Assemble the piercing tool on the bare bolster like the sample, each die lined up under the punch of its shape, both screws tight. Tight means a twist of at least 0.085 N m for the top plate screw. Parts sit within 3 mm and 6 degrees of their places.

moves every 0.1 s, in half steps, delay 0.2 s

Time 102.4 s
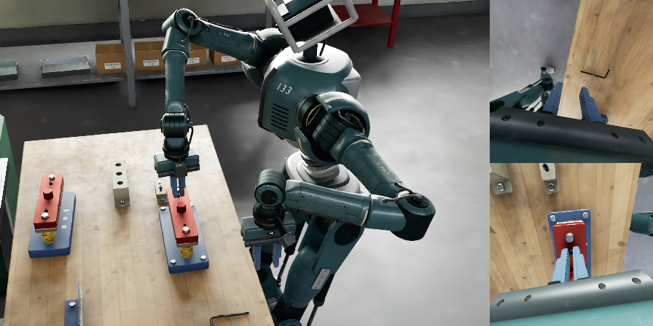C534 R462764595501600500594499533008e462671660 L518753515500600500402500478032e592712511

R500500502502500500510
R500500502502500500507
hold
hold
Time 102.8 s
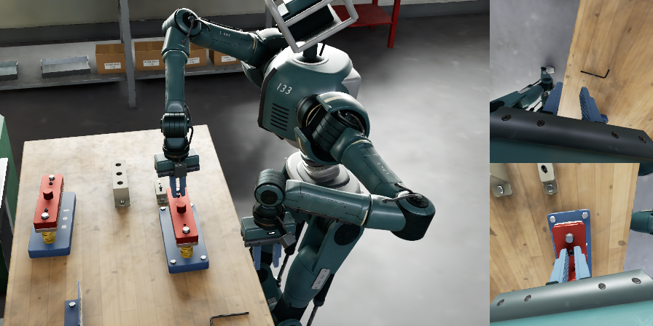C534 R462764595501600501595499532016e462671660 L517753515500600500402500478032e592712511

R500498500500496500500
R500494500498484500500
R500490500498466500500
R500494498500434500500
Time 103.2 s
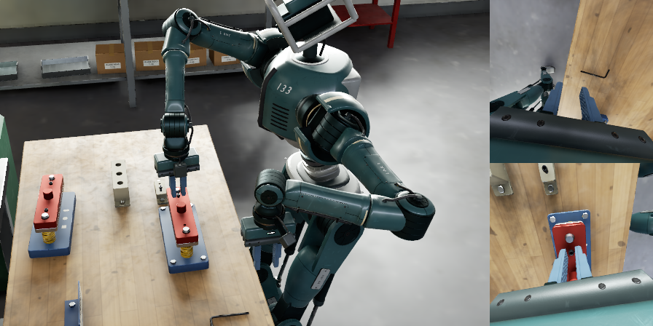C534 R462764595501600500593499537015e462671660 L517753515500600500402500478032e592712511

R500498498500408500500
R500500500500394498500
R500500502500392498500
R500500500500392500500
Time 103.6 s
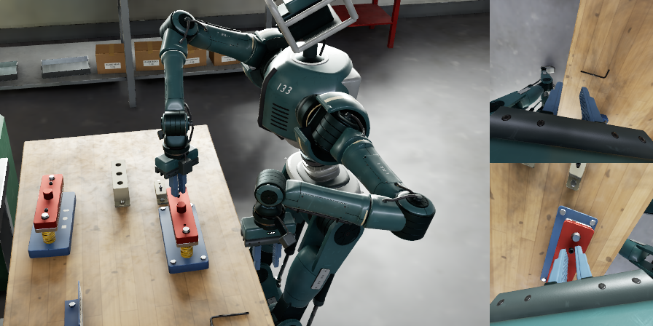C534 R462763595501600500557499582015e459675663 L517753515500600500402500478032e592712511

R500500498500392500500
R500500498500390500500
R498502500500392498500e491518507
R500500502500392500500
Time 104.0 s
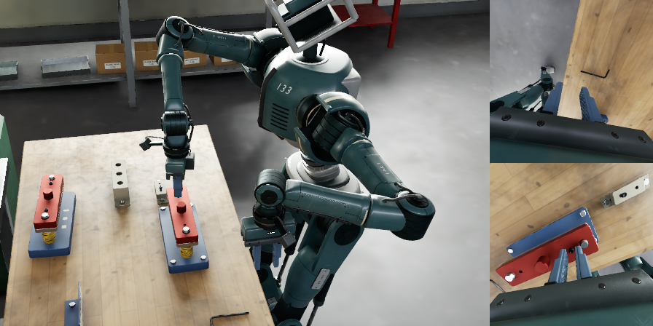C534 R462763595500600501482499598015e456680664 L517753515500600500402500478032e592712511

R502500500500392500500
R500500500500390500500
R498500498500392498500
R500500500500392498500
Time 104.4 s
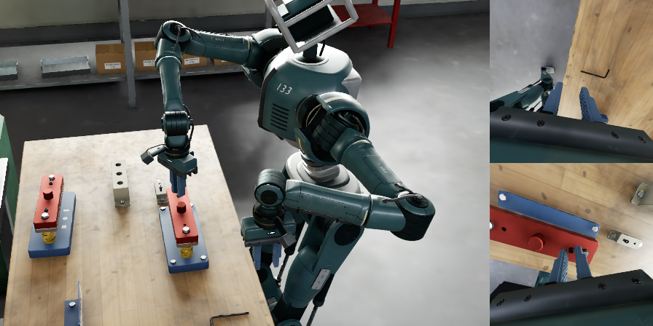C534 R462763595500600500418500557015e454684666 L518753515500600500402500478032e592712511

R500500500500392498500
R500500500500392500500
R500500500500392500500
R502500500500390498500
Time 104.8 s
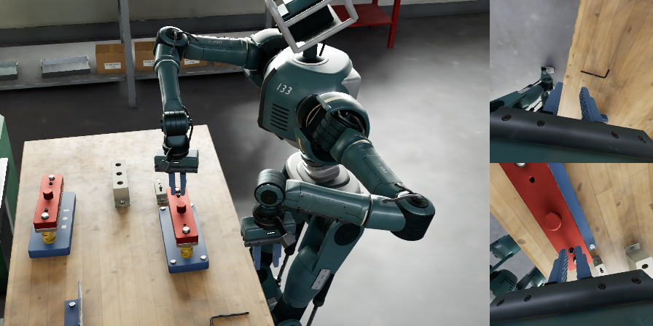C534 R462763595500600500402500483015e453688667 L517753515500600500402500478032e592712511

R500500500500390498500e498508500
R500502500500392500500
R500500500500392500500
R500500500500392498500
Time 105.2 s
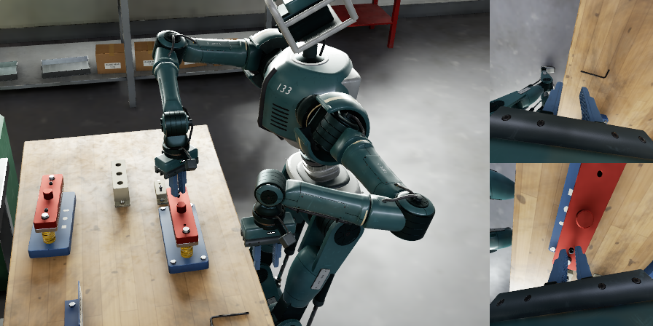C534 R462763595500600500443500418015e452691667 L517753515500600500402500478032e592712511

R498500500500392498500
R500500500500392500500
R500500500500392500500
R500500500500390500500
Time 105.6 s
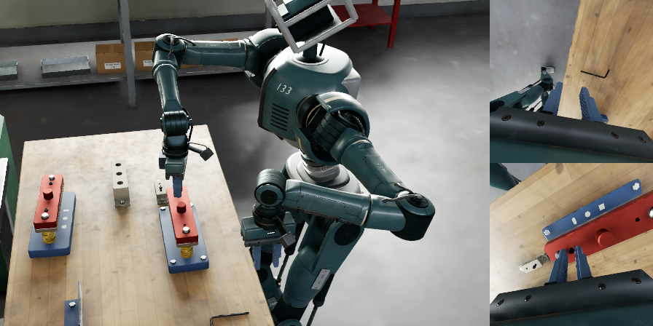C534 R462763595500600500517500401015e451694668 L517753515500600500402500478032e592712511

R500500500500390498500
R500500498500392500500
R500502500500398500500
R502506500502426500500
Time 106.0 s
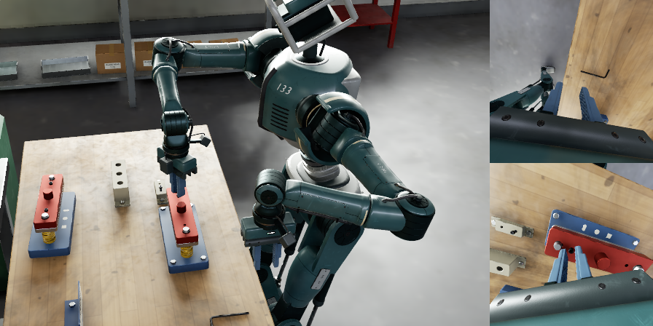C534 R462763595500600500582500442015e451696669 L517753515500600500402500478032e592712511

R500510500502458500500
R500508500500482500500
hold
R500500500
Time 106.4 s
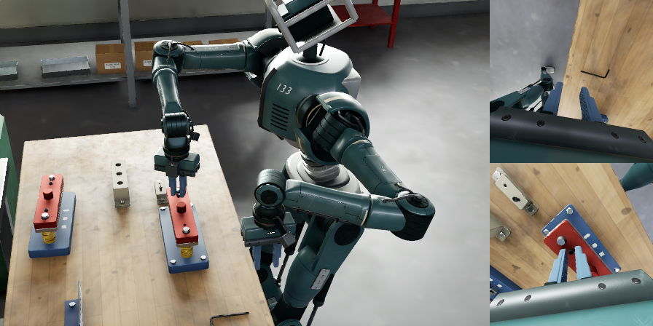C534 R462764595500600501597500477015e451698668 L517753515500600500402500478032e592712511

hold
R500500500500500500485
hold
hold
hold
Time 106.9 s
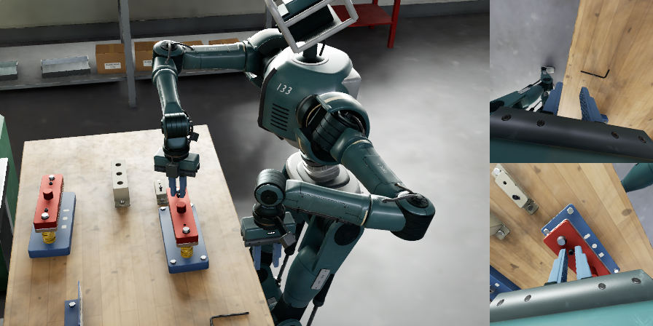C534 R462764595500600500597500477009e450698669 L517753515500600500402500478032e592712511

R500500500500526500500e502488496
R500500500500568500500
R500500500500600500500
R500500500500610500500
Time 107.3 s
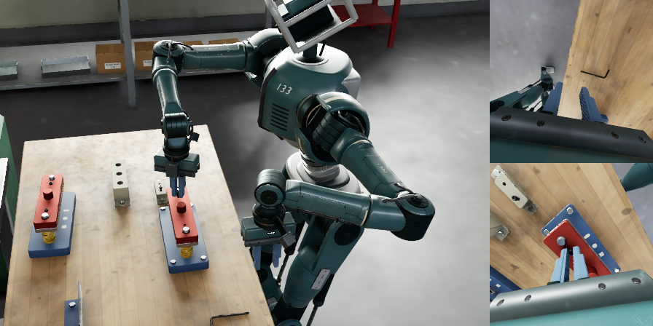C534 R462764595500600500593500464009e451697668 L517753515500600500402500478032e592712511

R500500500500612502500
R500500500500614502500
R500500500500614502500
R500500500500612500500e502488498
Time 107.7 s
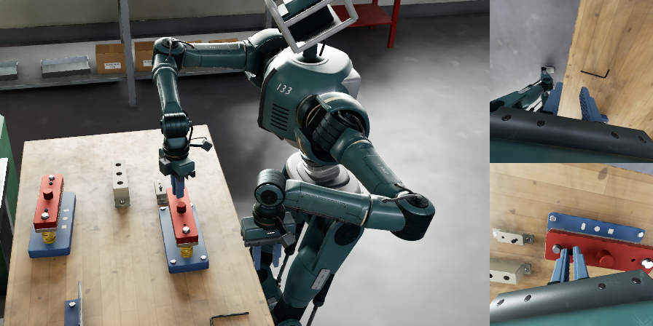C534 R462764595500600500540500409009e451695668 L517753515500600500402500478032e592712511

R500500500500612500500
R500500500500614500500
R500500500500614502500
R500500498500612502500e504482498
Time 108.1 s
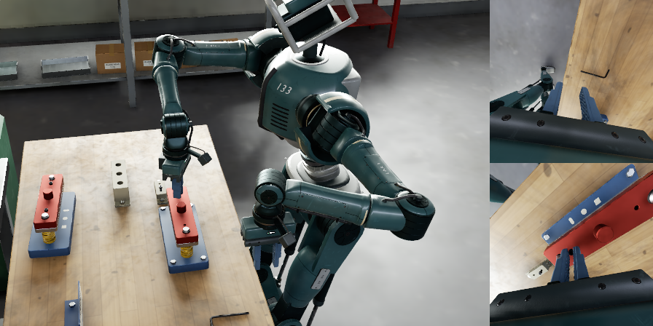C534 R462764595501600501461501408009e451693668 L517753515500600500402500478032e592712511

R500500498500612502500
R500500498500612502500
R500500498500614502500
R500500498498614502500e506480496
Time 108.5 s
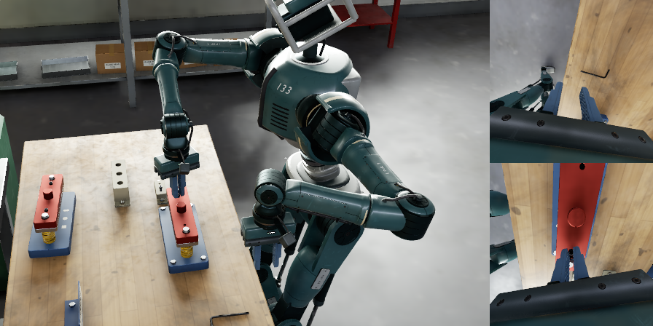C534 R462764595500600501406501465009e452690667 L517753515500600500402500478032e592712511

R500500498498612502500
R500500500500612502500
R500500500500612500500
R500500500500614502500e509478493
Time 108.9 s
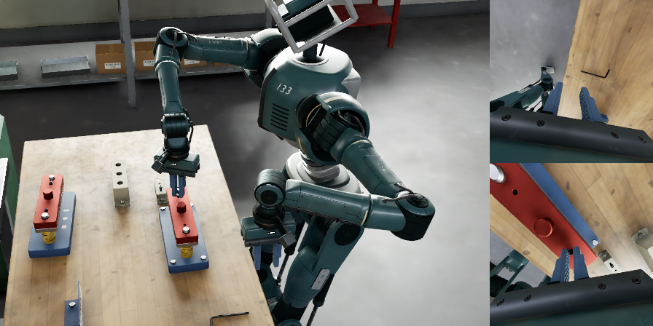C534 R462765595500600500410500544009e453686666 L518753515500600500402500478032e592712511

R500500500500614502500
R500500500500612502500
R500500500500612500500e513474489
R500500500500612500500
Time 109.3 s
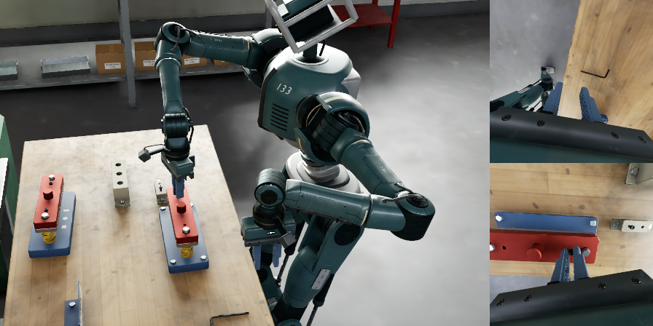C534 R462765595500600500471500596009e455682665 L517753515500600500402500478032e592712511

R500500500500614500500
R500500500502614502500
R500500502502612502500
R500500502500612500500
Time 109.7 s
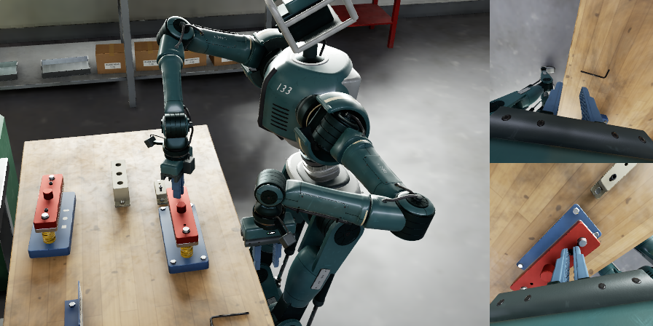C534 R462765595501600500550500587009e458677662 L517753515500600500402500478032e592712511

R500500502500588500500
R500500502500546500500
hold
hold
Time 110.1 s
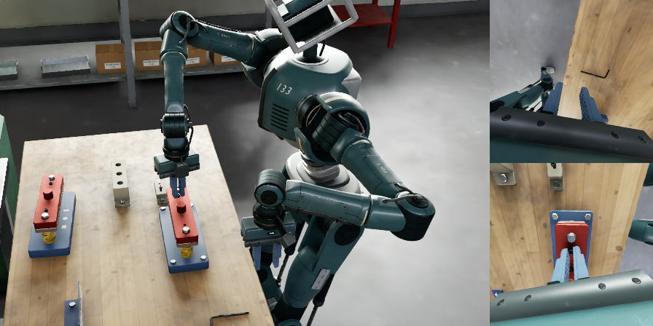C534 R462765595501600500593499536009e461673661 L517753515500600500402500478032e592712511

R500500502502500500510
R500500502502500500506
hold
hold
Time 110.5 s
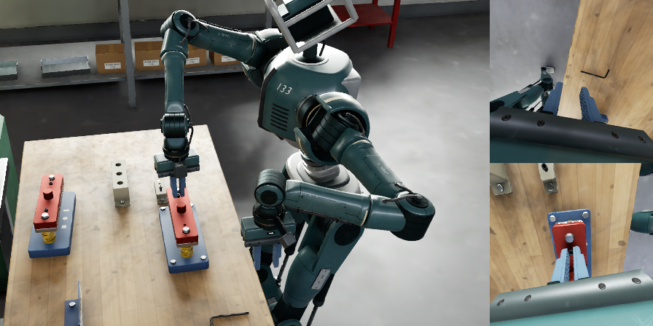C534 R462765595501600501594499533017e461673661 L517753515500600500402500478032e592712511

R500498500500496500500
R500494500500484500500
R500488500500466500500
R500490498500434500500
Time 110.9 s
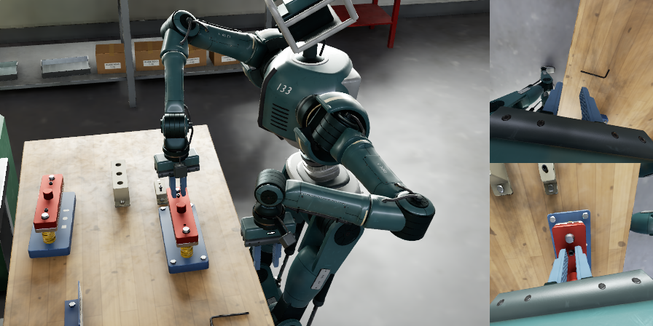C534 R462764595501600501594499535015e461673661 L517753515500600500402500478032e592712511

R500496498498408500500
R500500500500394498500
R500502502500392498500
R498500500500392500500
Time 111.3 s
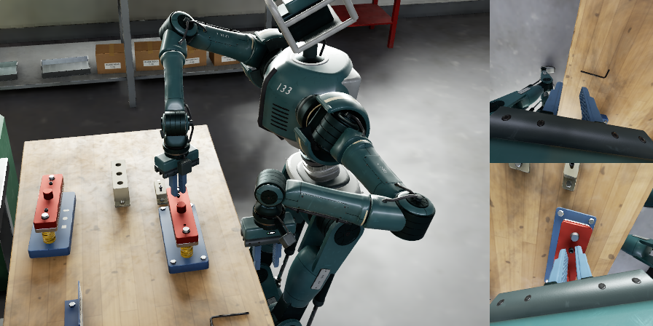C534 R462763595500600500564500577015e458677663 L517753515500600500402500478032e592712511

R500500500500390500500
R500500498500390498500
R500500500500392498500
R500500500500392500500
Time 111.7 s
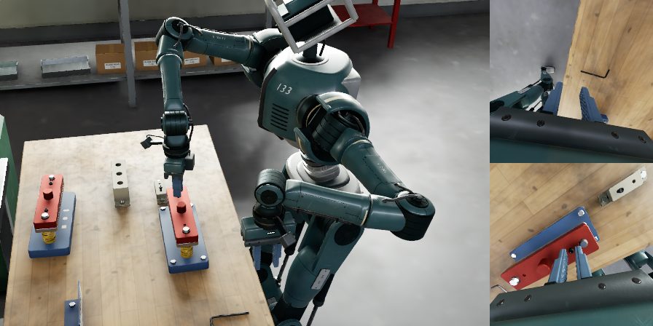C534 R462763595500600501490499600015e455682665 L517753515500600500402500478032e592712511

R502500500500390500500
R500502500500390500500
R500500500500392498500
R500500500500392498500e496512504
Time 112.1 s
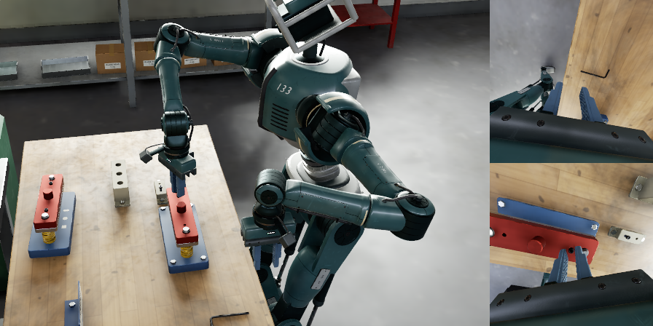C534 R462763595500600501423500563015e453686666 L517753515500600500402500478032e592712511

R500500498500392498500
R500502500500392500500
R500500500500392500500
R500500500500390498500
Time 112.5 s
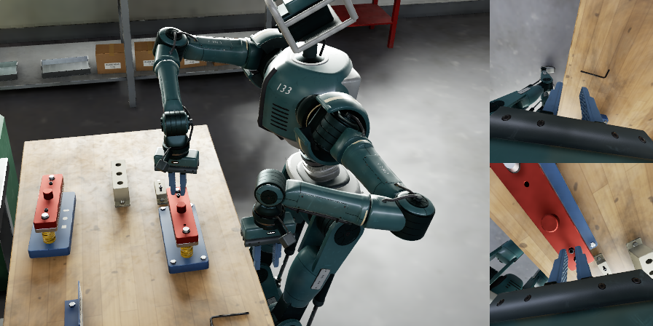C534 R462763595501600501400501491015e452689667 L518753515500600500402500478032e592712511

R500500500500390498500
R498500500500392500500
R500500500500392500500
R500500500500392498500
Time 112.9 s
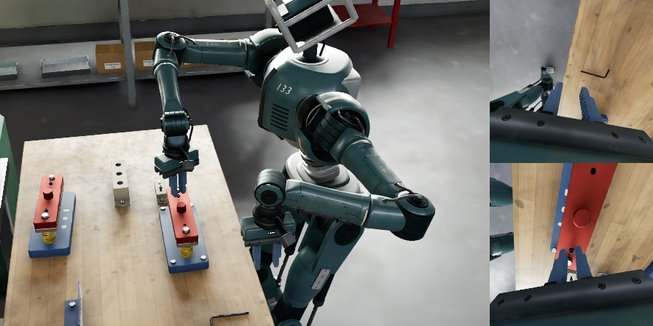C534 R462763595500600500437500423015e451693668 L517753515500600500402500478032e592712511

R500500500500390498500e498508502
R500500500500390500500
R502500500500392500500
R500500500500392500500
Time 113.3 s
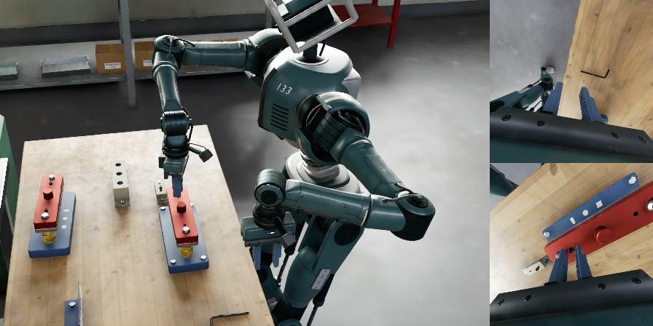C534 R462763595501600500510500400015e451695668 L517753515500600500402500478032e592712511

R500500500500392500500
R500500500502390498500
R500502500502396498500
R500506498500426500500
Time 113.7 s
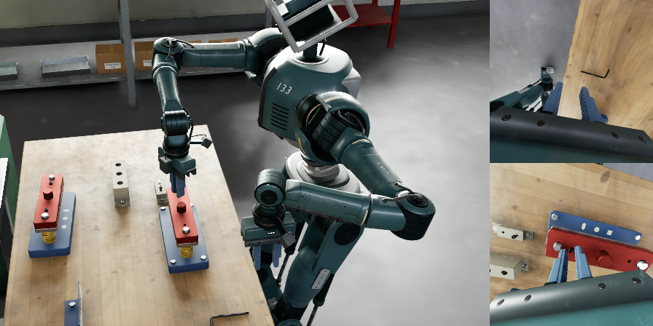C534 R462763595500600500577500436015e451697669 L517753515500600500402500478032e592712511

R500512500500458500500
R500510500500482500500
R500504500
hold
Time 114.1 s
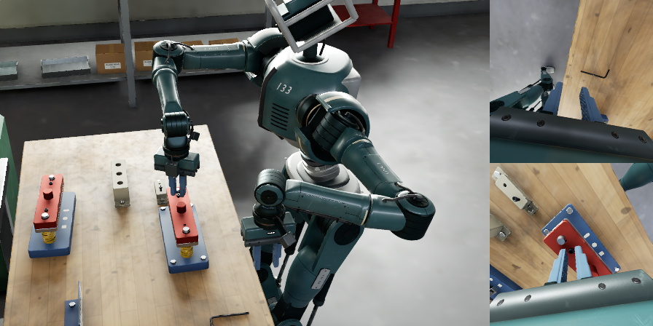C534 R462764595501600501598500478015e450699668 L517753515500600500402500478032e592712511

R500500500500500500485
R500500500
hold
hold
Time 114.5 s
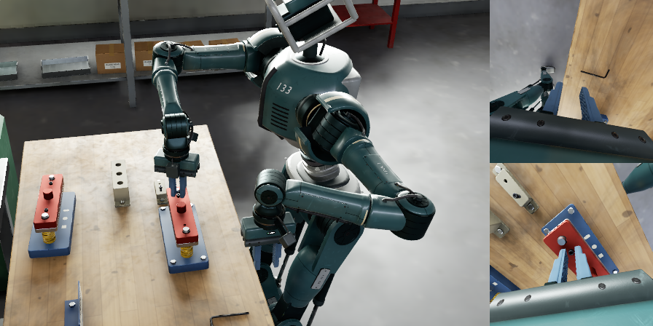C534 R462765595500600501598500479008e450699668 L517753515500600500402500478032e592712511

R500500500500508500500
R500500500500546500500
R500500500500586500500e502488498
R500500500500608502500
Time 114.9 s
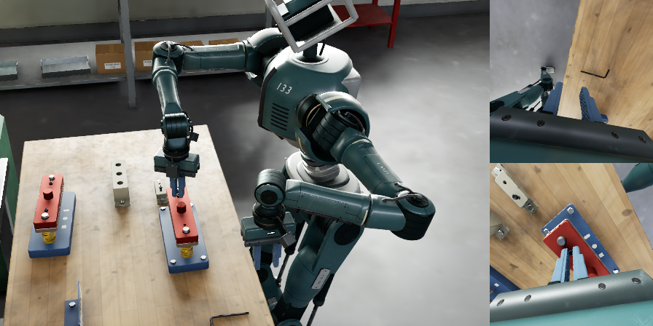C534 R462765595501600501594500467008e450699668 L517753515500600500402500478032e592712511

R500500500500612502500
R500500500500614502500
R500500500500614500500
R500500500500612500500
